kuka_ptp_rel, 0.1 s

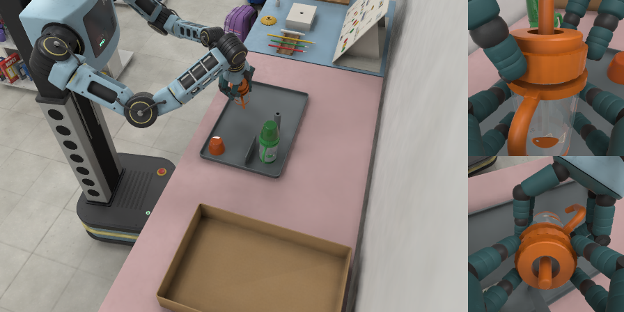R joints 56 9 -35 76 -123 102 160, 555 -26 176, 3 41 -91, 46 81 37, 46, tips 19 -31 131, 19 31 131, -19 31 131, -19 -31 131. L joints 23 24 -35 103 -130 46 -124, 554 1 122, 54 -71 -45, -84 -49 -25, 51, tips 19 33 131, 19 -35 131, -19 -33 131, -19 32 131. Torso joints 717. Base. Camera 707 -1052 1060, -11 63 -77, 99 15 -1

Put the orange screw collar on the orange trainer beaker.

R: PTP_REL {A1 0.42, A2 0.45, A3 -0.86, A4 0.06, A5 0.62, A6 -0.39, A7 -5.21}
R: GRIP(55.4)
R: SET_thumb({thumb_x 0.0, thumb_y -2.4, thumb_z 0.1})
R: SET_index({index_x 0.0, index_y 2.7, index_z 0.0})
R: SET_middle({middle_x 0.0, middle_y 2.7, middle_z 0.0})
R: SET_ring({ring_x 0.0, ring_y -2.8, ring_z 0.0})
L: GRIP(36.4)
